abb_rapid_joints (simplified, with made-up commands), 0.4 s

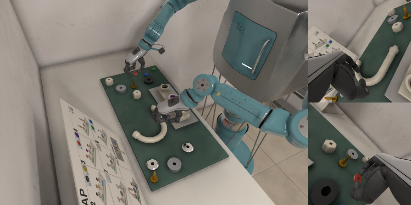R joints 28 58 -51 110 23 -56 55, 457 -303 843, 0 -1 -100, 100 -1 0, 10, tips 18 28 107, 18 63 108, 6 44 70. L joints 52 30 -74 105 22 -66 52, 479 62 874, 4 0 -100, -92 38 -4, 11, tips 17 -28 107, 18 -65 108, 6 -44 74. Torso joints 357. Base. Camera 754 497 1480, -33 -64 -70, -90 43 3
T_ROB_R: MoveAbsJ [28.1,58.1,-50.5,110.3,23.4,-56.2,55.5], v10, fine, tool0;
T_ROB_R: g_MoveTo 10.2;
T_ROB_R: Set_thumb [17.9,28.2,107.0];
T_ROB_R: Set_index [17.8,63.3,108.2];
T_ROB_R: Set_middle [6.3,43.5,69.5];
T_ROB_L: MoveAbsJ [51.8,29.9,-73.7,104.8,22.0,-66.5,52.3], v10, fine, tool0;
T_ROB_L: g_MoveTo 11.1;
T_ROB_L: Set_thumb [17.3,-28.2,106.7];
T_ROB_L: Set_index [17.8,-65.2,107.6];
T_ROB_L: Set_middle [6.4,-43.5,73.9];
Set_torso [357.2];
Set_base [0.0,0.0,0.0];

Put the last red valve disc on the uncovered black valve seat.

T_ROB_R: MoveAbsJ [28.0,51.4,-52.5,124.0,15.8,-74.0,62.3], v300, fine, tool0;
T_ROB_R: g_MoveTo 0.0;
T_ROB_R: Set_thumb [17.6,33.8,104.7];
T_ROB_R: Set_index [18.8,56.4,105.2];
T_ROB_R: Set_middle [6.3,43.5,65.2];
T_ROB_L: MoveAbsJ [53.5,36.7,-69.5,96.2,28.9,-56.2,45.9], v300, fine, tool0;
T_ROB_L: g_MoveTo 8.6;
T_ROB_L: Set_thumb [17.3,-28.9,106.7];
T_ROB_L: Set_index [17.7,-63.6,107.1];
T_ROB_L: Set_middle [6.4,-43.6,74.0];
